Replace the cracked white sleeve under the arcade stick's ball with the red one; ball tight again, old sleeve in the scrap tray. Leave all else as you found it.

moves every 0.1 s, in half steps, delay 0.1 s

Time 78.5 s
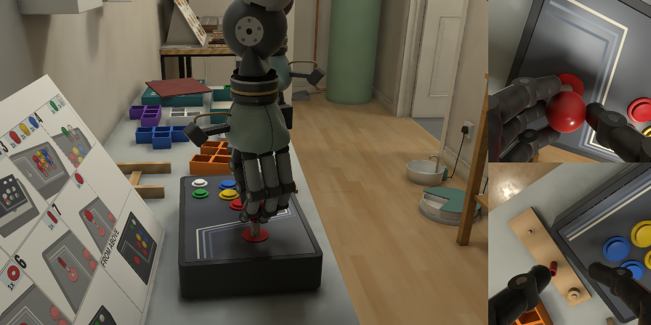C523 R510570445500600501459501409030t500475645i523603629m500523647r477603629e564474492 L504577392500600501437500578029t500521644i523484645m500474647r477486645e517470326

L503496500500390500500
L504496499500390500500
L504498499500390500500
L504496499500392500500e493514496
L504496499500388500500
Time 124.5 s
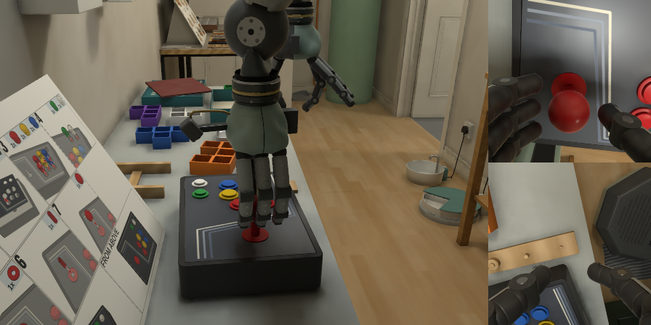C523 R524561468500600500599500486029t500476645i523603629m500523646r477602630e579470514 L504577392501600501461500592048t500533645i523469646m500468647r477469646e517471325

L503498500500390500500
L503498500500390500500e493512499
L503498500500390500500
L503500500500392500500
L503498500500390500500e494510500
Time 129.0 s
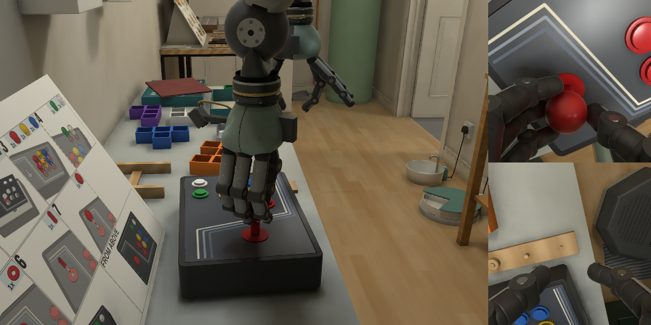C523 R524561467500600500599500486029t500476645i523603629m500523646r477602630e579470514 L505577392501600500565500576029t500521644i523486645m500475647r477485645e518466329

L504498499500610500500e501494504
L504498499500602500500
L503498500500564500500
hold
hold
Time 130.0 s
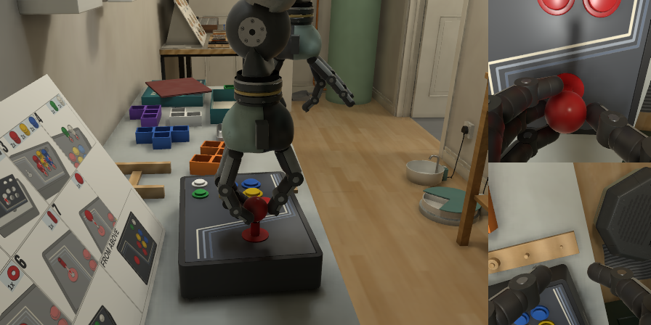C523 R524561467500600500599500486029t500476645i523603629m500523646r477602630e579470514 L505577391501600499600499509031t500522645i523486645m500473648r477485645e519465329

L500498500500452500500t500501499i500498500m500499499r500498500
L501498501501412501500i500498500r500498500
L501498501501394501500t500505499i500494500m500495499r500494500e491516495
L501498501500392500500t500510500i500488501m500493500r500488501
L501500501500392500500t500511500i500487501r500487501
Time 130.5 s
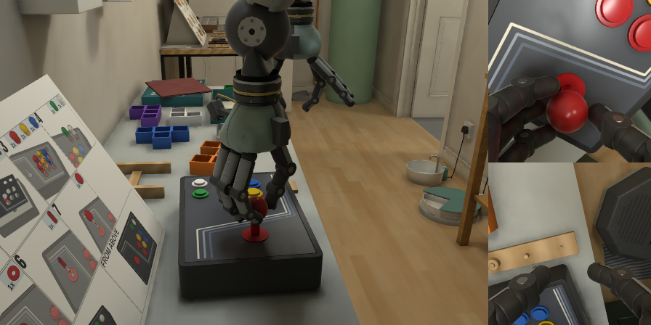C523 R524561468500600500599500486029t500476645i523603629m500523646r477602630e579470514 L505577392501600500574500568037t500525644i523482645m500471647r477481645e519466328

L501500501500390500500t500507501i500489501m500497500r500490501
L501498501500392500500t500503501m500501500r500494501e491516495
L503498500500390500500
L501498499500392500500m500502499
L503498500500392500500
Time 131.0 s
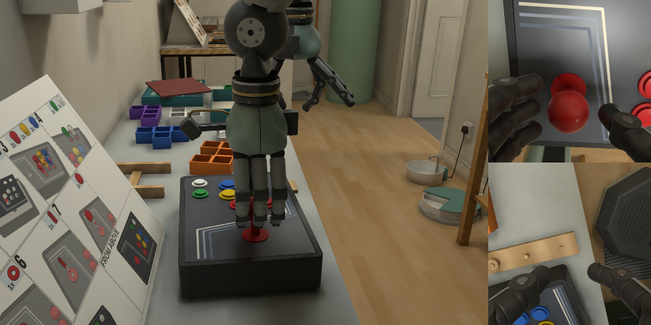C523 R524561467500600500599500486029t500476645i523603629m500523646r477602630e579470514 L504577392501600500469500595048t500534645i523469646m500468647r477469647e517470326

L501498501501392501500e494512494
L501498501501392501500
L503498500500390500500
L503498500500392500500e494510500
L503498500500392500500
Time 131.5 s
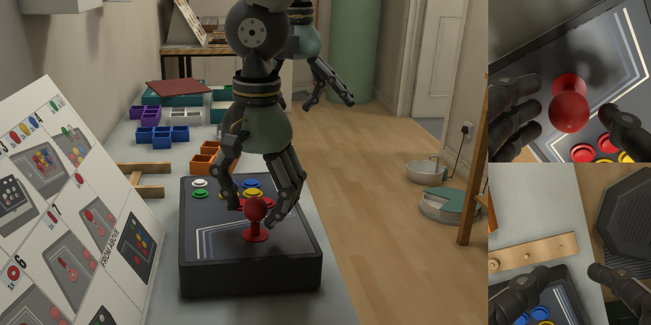C523 R524561467500600500599500486029t500476645i523603629m500523646r477602630e579470514 L504577392499600501403499524047t500533645i523469646m500469646r477469647e516472325

L501498499501390499500
L503498500500390500500e493510499
L503498500500392500500
L503498500500392500500
L503498500500390500500
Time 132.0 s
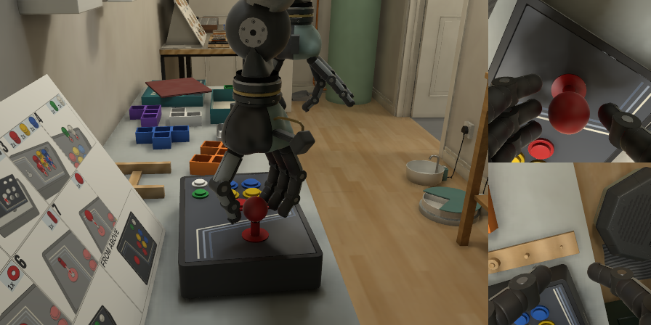C523 R524561467500600500599500486029t500476645i523603629m500523646r477602630e579470514 L504577391499600500423500436047t500533645i523469646m500469646r477469647e515474324

L504498501500394500500e493510502
L504498501500392500500
L503500500500390500500
L503498500501390501500t500498500i500501500m500501500r500502500
L504498501501392501500t500494500i500505500m500505500r500505500
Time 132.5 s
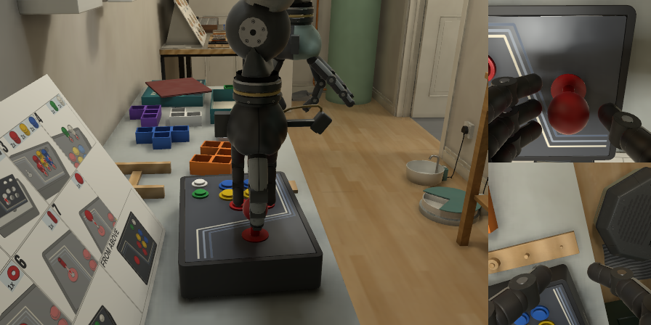C523 R524561467500600500599500486029t500476645i523603629m500523646r477602630e579470514 L504577391499600499524499403047t500533645i523469646m500469646r477469647e514476324

L504498501501392499500t500491500i500508500m500508500r500509500e500492506
L504498501501392499500t500489500i500511500m500511500r500511500
L503498500500398500500t500498499i500500501m500501500r500501500
L504500499500440500500t500495499i500501500m500501500r500501500
L506498497500490500500t500493497i500501499m500504498r500501499
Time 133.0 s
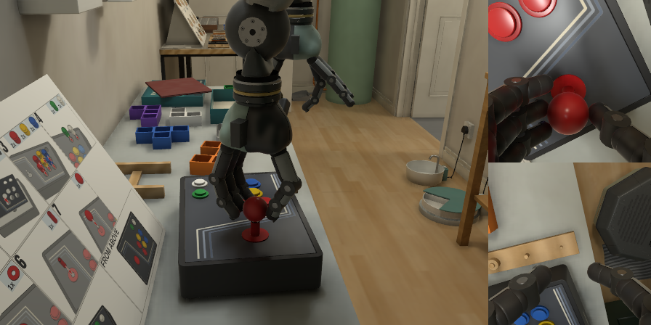C523 R524561468500600500599500486029t500476645i523603629m500523646r477602630e579470514 L505577391500600499589499454033t500525645i523476647m500474647r477477647e515475324

L504498499500544500500t500490497i500504498m500506498r500504498
L504498499499588501500t500496499i500502499m500504499r500502499e500498503
L501498499499606501500t500499500i500501500m500505499r500501500
L500498500500610500500t500498500m500507499
L500498500500610500500t500497499i500501500r500501500
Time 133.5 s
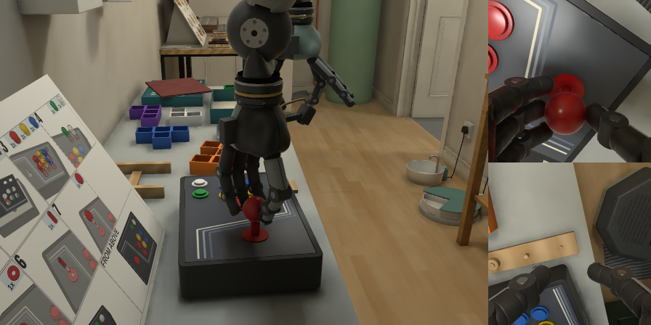C523 R524561467500600500599500486029t500476645i523603629m500523646r477602630e579470514 L505577391500600499536500407031t500522644i523479646m500474647r477479646e516474324

L500498500500608500500t500495499i500502500m500507499r500502500e501496504
L501498501499608501500t500494498m500507499
L501498501499608501500t500493498i500502500m500508498r500502500e496504501
L501498501500610500500t500492498r500502500
L501498501500612500500t500491498i500502500m500509498r500503500
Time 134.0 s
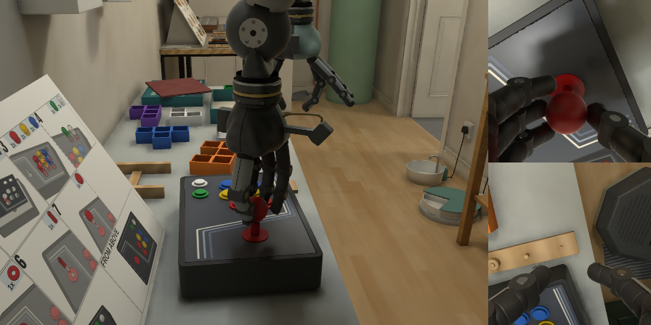C523 R524561467500600500599500486029t500476645i523603629m500523646r477602630e579470514 L504577391500600500439500420030t500522644i523481646m500474647r477482646e516473324

L501498504499612501500e499494507
L501498504499610501500i500502500m500510498
L503498503500610500500
L504498504500610500500t500491497r500501499
L504498504499610501500e499494510
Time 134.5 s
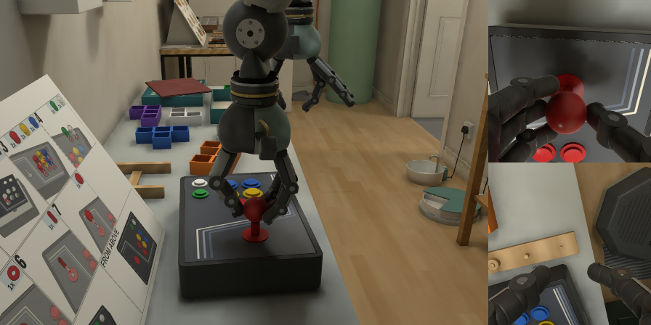C523 R524561467500600500599500486029t500476645i523603629m500523646r477602630e579470514 L503577391500600501400500501030t500522644i523483645m500474647r477484646e517472325

L504498504499612501500
L506498503500610500500
L506498503500610500500
L507498501500610500500e502492510
L507498501499610501500
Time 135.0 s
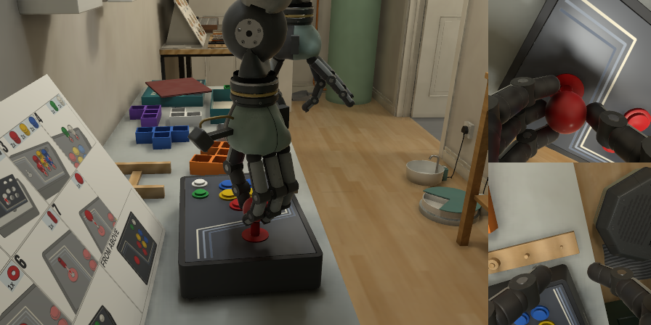C523 R524561468500600500599500486029t500476645i523603629m500523646r477602630e579470514 L504577392501600501459500591030t500521644i523483645m500474647r477485645e518468327

L507498501499610501500
L506498500500610500500e502492510
L506498500500608500500i500501499m500511497e496504501
L507498498500608500500
L506498497500610500500e502496507
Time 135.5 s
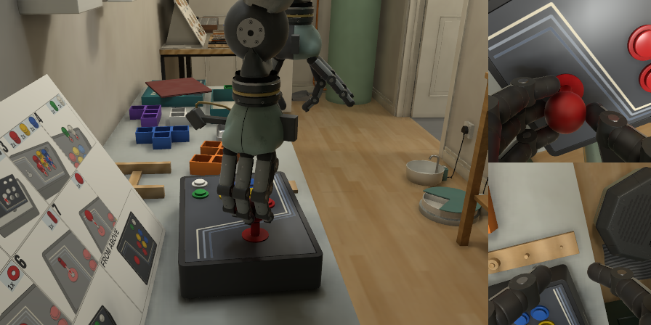C523 R524561467500600500599500486029t500476645i523603629m500523646r477602630e579469514 L505577392501600500558499582029t500521644i523484645m500474647r477485645e518466328

L504498499499610501500
L504498499499610501500
L503498497500602500500e503494506
L503498497500562500500
L503498500500522500500
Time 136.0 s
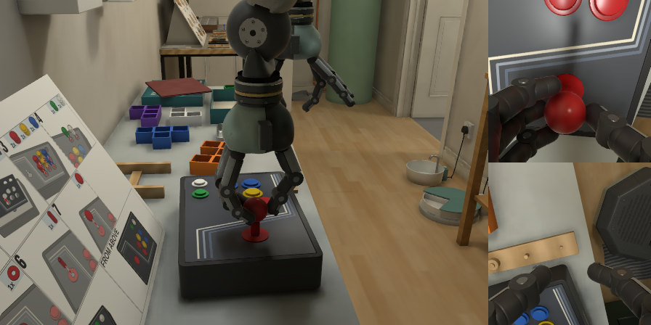C523 R524561468500600500599500486029t500476645i523603629m500523646r477602630e579470514 L505577391500600499600500507029t500521644i523484645m500474647r477485645e519464330

L503498500500504500500t500493499i500499501
Lt500497499i500497501m500509498r500498501
Lr500497501
Lt500498500m500507499r500498501
L501498501500498500500t500499500i500501500m500502500r500501500
L501498501500496500500t500499500m500499500r500502499
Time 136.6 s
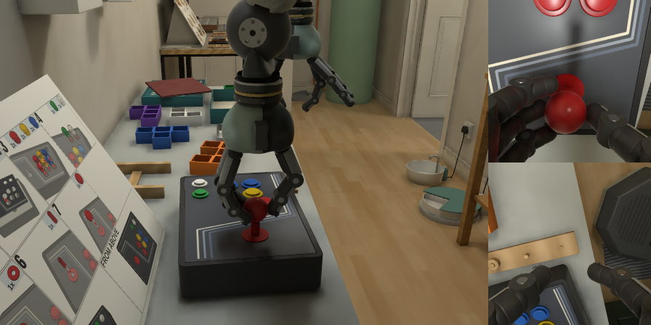C523 R524561468500600500599500486029t500476645i523603629m500523646r477602630e579470514 L505577391501600499600499505031t500522645i523482645m500474647r477483646e519464330

L500498500500494500500t500500499i500501500r500501499
L500498500500486500500t500501500i500499500m500499500r500499500
L500500500500452500500m500499500r500498500
L501500501500412500500t500503500i500496500m500497500r500496500
L501498501500394500500t500508500i500492501m500494500r500491501e491514495
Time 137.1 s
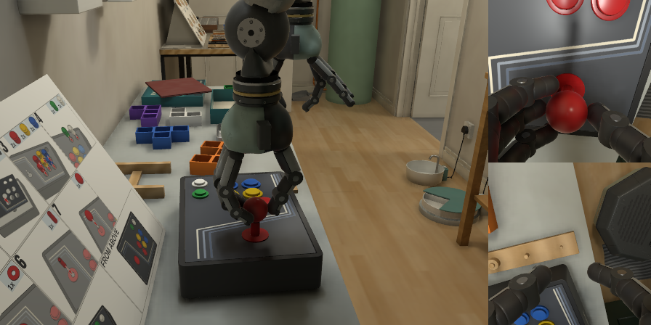C523 R524561468500600500599500486029t500476645i523603629m500523646r477602630e579470514 L505577391501600500595499532034t500523645i523482645m500472647r477483645e519465329

L501496501501392501500t500512499i500489500m500492499r500488501
L501498501501392501500t500509500i500490501m500495499r500489501
L501498501500392500500t500504500m500499500e491512497
L501498501499392499500i500496501m500501500r500496501
L501498501500392500500m500503500
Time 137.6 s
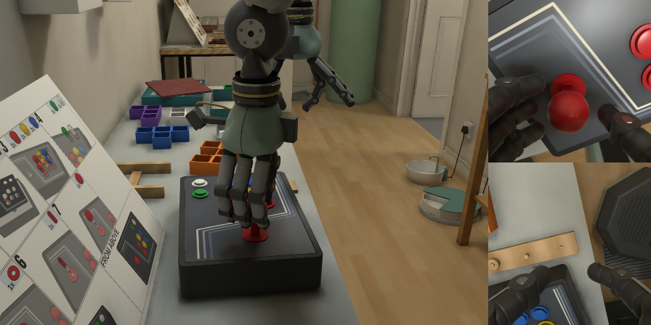C523 R524561467500600500599500486029t500476645i523603629m500523646r477602630e579469514 L504577392501600501522499598050t500533645i523470646m500466647r477470646e517468327

L503500500500392500500e493514496
L503498500500390500500
L503498500500388500500
L501498499500390500500
L500498500500392500500e494514497
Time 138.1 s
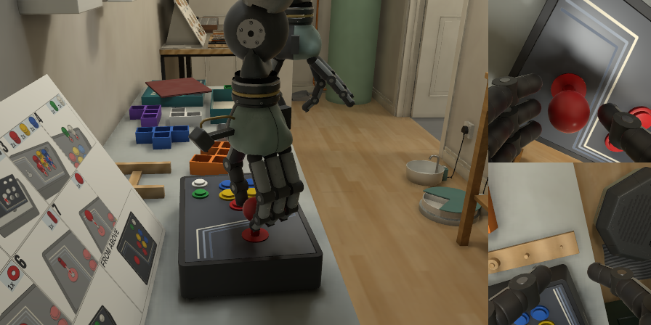C523 R524561467500600500599500486029t500476645i523603629m500523646r477602630e579470514 L504577391500600501427500568047t500533645i523469647m500468647r477469647e517471325

L501498501500392500500
L503498500500392500500
L503498500500390500500
L503498500500390500500e493512499
L503498500500390500500
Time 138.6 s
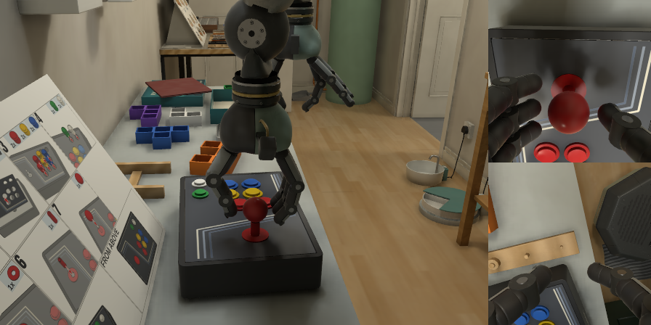C523 R524561467500600500599500486029t500476645i523603629m500523646r477602630e579470514 L504577391500600500403500474047t500533645i523469647m500468647r477469647e516473324

L503498500500390500500
L503498500500392500500e493508502
L506498500500392500500
L504498501500390500500
L503498500500390500500e494510500
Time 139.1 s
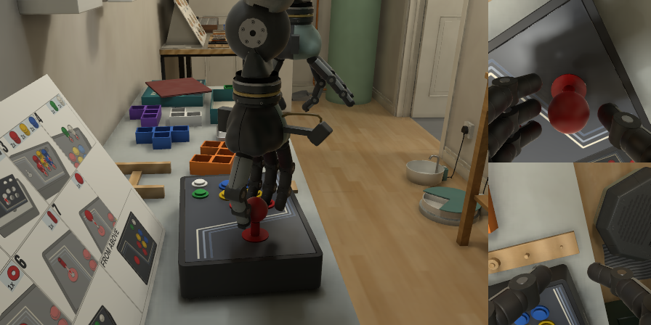C523 R524561467500600500599500486029t500476645i523603629m500523646r477602630e579470514 L504577391500600500473500404047t500533645i523469647m500468647r477469647e515475324

L503498500500392500500t500498500i500502500m500502500r500502500
L504500501500392500500t500495500i500506500m500506500r500506500
L504498501501392501500t500492500i500509500m500509500r500509500
L504498501501392501500t500489500i500511500m500511500r500511500
L504498501500398500500t500490500i500505500m500505500r500505500e500494506
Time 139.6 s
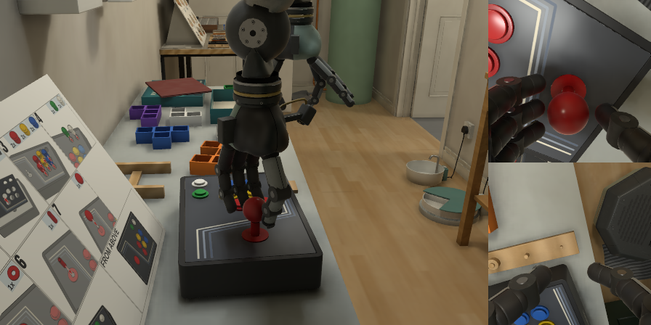C523 R524561468500600500599500486029t500476645i523603629m500523646r477602630e579470514 L505577391500600499568500427036t500528645i523475647m500474647r477475647e514476324

L504498499500440500500t500495500i500505500m500500499r500505500
L504498499500490500500t500499500i500501500m500504499r500501500
L503498497500544500500t500496498i500503499m500507498r500503499
L503498497500588500500t500492497i500504499m500510498r500504499
L501500499500606500500t500491496i500504498r500504498
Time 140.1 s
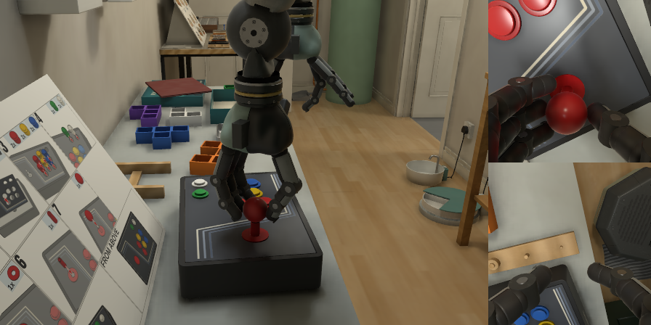C523 R524561467500600500599500486029t500476645i523603629m500523646r477602630e579470514 L505577391500600499577500437030t500523645i523481646m500475647r477481646e515475324

L503498500500608500500i500504499m500512498r500504499
L501498501499610501500i500503499m500512497r500503499
L501498501499612501500t500492498e497500503
L501498501500610500500e496510499
L501498501500610500500
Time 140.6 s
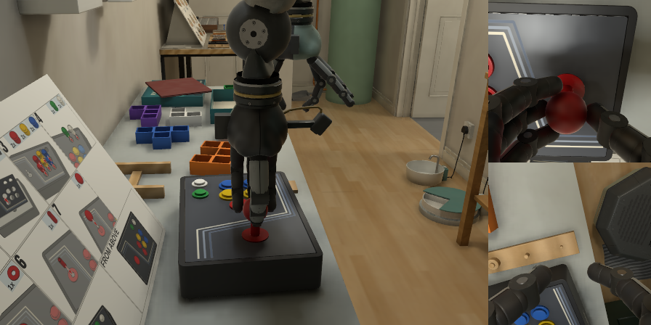C523 R524561468500600500599500486029t500476645i523603629m500523646r477602630e579470514 L504577391499600500485500401029t500522644i523485645m500475647r477486645e516474324

L501498501499608501500e499496507
L501498501499610501500
L503498503499610501500
L503498503499610501500
L503498503499610499500e500494508
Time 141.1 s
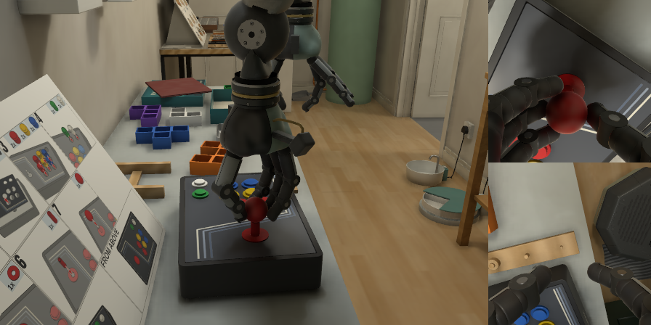C523 R524561468500600500599500486029t500476645i523603629m500523646r477602630e579470514 L504577391499600501408499461029t500522644i523486645m500475647r477486645e517471325

L503498503499610499500
L503498503499610501500
L503498503500612503500e500492508
L506498503500610500500
L506498503500610500500
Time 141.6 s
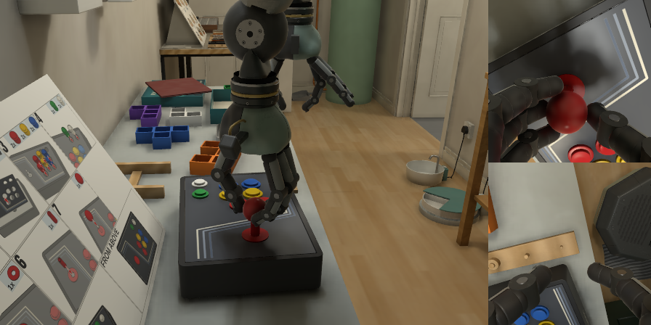C523 R524561468500600500599500486029t500476645i523603629m500523646r477602630e579470514 L504577392500600500414500551029t500522644i523486645m500475647r477486645e517469326

L504498501500610500500
L506498503500608500500e500494508
L506498503500610500500
L506498500500610500500e499500504
L506498500500610503500
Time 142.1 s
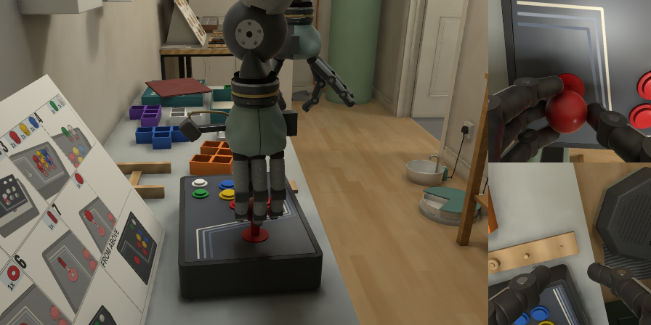C523 R524561467500600500599500486029t500476645i523603629m500523646r477602630e579470514 L504577392501600500509500600029t500521644i523486645m500475647r477486645e518467328

L506498500501612501500e497502503
L506498500500610500500e490516496
L504498499500608500500
L504498499500612500500e500498506
L504498499499604501500
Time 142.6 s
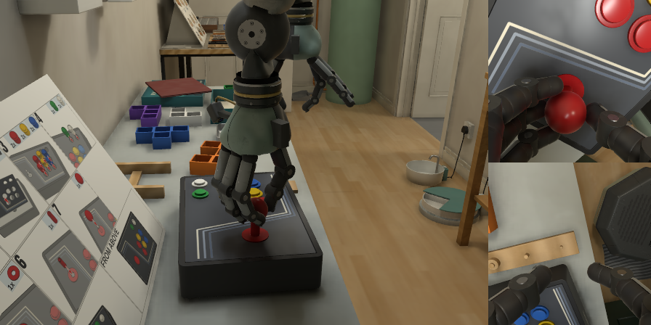C523 R524561467500600500599500486029t500476645i523603629m500523646r477602630e579470514 L505577392501600500590499543029t500521644i523486645m500475647r477486645e518467328

L503498500499562501500
L503498500500522500500
Lt500495499i500499501r500499501
Lt500498500i500498501m500510498r500498501
Lm500507499
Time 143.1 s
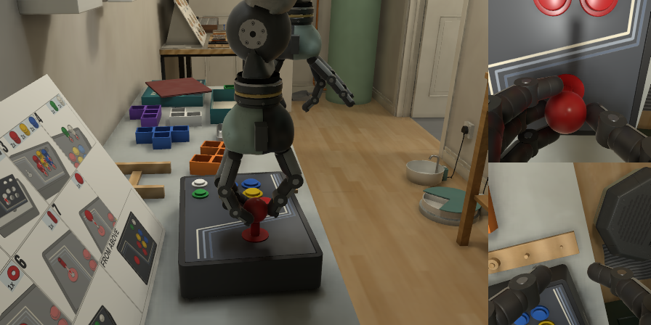C523 R524561467500600500599500486029t500476645i523603629m500523646r477602630e579470514 L505577391501600499600500505029t500521644i523485645m500475647r477486645e518466328

L501498501500498500500t500499500i500500499m500502500r500500499
L501498501500496500500t500499499i500501499m500499500r500501499
L501498501500494500500t500500499i500500499r500500499
L501498501500488500500t500500499i500499500r500499500
L501498501500452500500t500501499i500498500m500499499r500498500e493510499
